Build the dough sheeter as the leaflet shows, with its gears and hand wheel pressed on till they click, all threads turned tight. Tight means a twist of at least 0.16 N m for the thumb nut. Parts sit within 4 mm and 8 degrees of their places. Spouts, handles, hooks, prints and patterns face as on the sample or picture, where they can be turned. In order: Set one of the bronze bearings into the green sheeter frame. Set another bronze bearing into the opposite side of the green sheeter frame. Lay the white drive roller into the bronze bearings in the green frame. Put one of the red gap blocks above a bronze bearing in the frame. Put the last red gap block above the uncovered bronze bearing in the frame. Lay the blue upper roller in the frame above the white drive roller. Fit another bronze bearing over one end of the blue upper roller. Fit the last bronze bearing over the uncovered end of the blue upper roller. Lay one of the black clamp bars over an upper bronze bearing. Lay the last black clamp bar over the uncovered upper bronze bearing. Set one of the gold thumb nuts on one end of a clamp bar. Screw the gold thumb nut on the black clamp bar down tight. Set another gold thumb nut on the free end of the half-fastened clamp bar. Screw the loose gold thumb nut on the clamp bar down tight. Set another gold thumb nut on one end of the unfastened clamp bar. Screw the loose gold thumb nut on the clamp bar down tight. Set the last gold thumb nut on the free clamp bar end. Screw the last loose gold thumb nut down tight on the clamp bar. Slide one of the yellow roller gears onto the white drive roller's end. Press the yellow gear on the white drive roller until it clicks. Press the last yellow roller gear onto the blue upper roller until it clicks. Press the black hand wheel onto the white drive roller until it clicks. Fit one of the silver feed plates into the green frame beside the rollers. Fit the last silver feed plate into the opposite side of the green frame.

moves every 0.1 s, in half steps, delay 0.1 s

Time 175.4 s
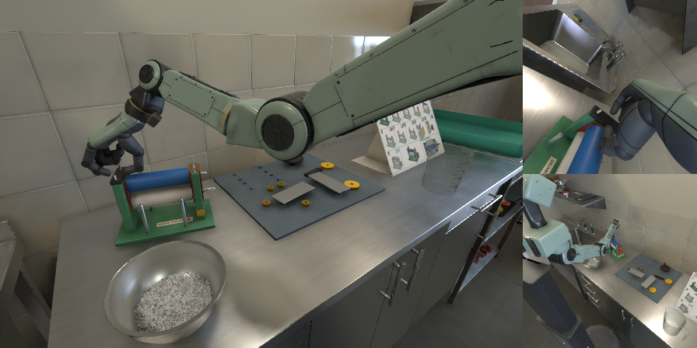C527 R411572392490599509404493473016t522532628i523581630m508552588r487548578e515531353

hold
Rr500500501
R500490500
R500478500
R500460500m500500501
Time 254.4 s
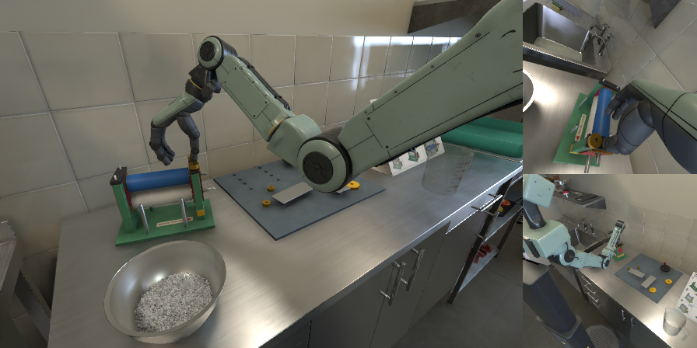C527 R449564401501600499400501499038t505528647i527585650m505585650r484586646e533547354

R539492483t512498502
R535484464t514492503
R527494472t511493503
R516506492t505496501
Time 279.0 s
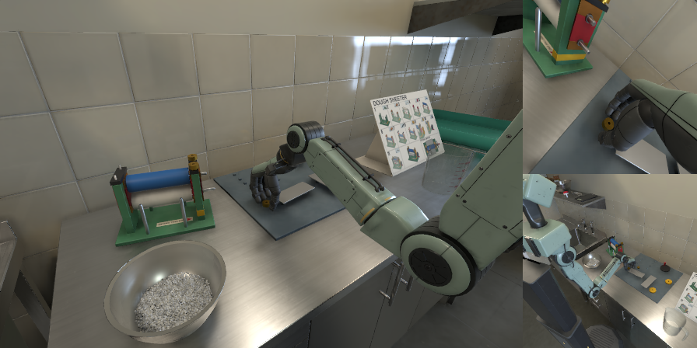C527 R504606413500600500437500578037t519528649i527584650m506584649r484585646e573574324

Rt500511500i500491500m500491500r500490500
Rt500506500i500493500m500494500r500495500
Rt500505500i500493500m500494500r500495500
Rt501506498i500496499m500499499r500496500
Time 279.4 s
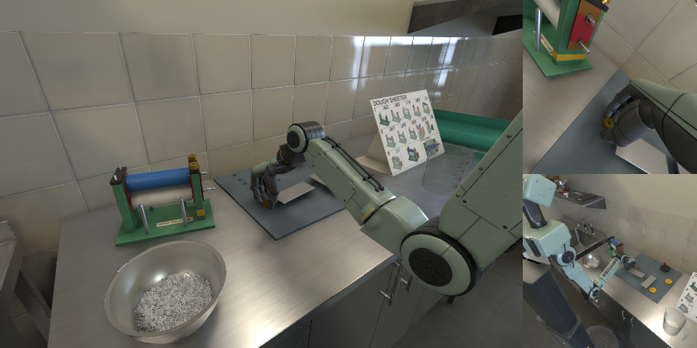C527 R504606413500600500437500578021t519536649i527577650m506576650r484576646e573574324

Rt502519493i500490496m500496497
Rt501513495i500495497m500498498
Rt501510497
Rt502515496i499490497m500494498
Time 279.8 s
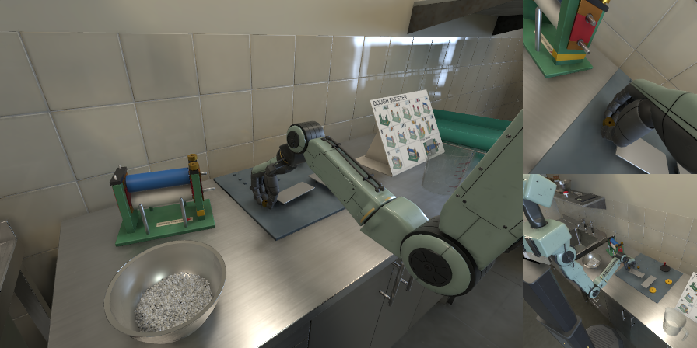C527 R504606413500600500437500578017t519540648i528576650m505576649r484572646e573574324

Rt503523492i499485495m500492497
Rt503524491i499484495
Rm501491497r500499500
R500496500t502521492
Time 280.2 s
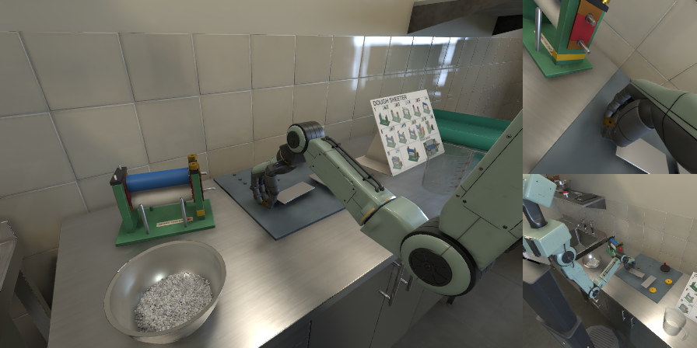C527 R504606413500600500437500578016t520541648i527576649m505576649r484572646e573574324

R500488500t502520493
R500472500i499485495
R499454502
R495434504
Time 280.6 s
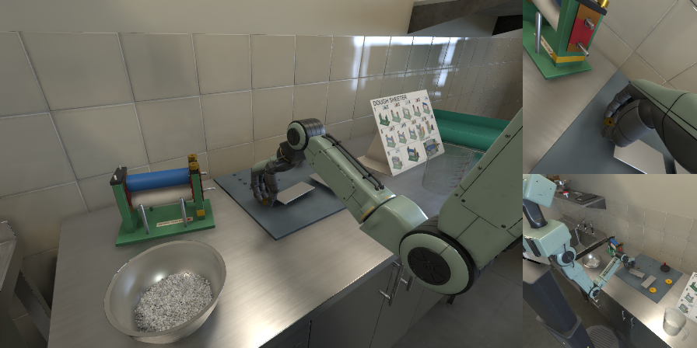C527 R504603413500600500437500578016t520541648i527575649m505576650r484571646e572574324

R487416508500498500500t502523492i499484495
R483402510t503525490i499483494m501490496
R483388510502498501500t503526490
R481382506502496501500
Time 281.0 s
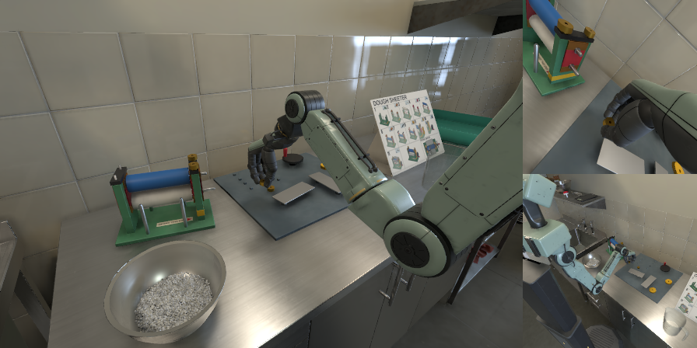C527 R502586414500600501437499577016t519541648i527575650m505576650r484571646e567571332

R477382501502494501500t502525491
R460390498502492501500
R433406497500486500500
R409436494498480499500t503523491i499484495
